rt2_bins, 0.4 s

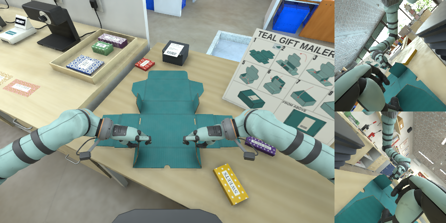R 366 -79 71, 0 45 -89, 0 89 45, 18, tips 13 18 90, 14 61 90, 5 37 60. L 366 80 71, 0 -45 -90, 0 90 -45, 17, tips 13 -19 89, 14 -61 90, 6 -36 60. Base. Head 0 45. Camera 147 0 545, 60 0 -80, 0 -100 0

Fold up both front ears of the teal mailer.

0 128 148 102 118 127 128 218 129 128 128 128 128 129 128 128 125 127 107 102 138 129 128 234 129 127 129 128 128 130 128 128 126 128 128 128 128 128
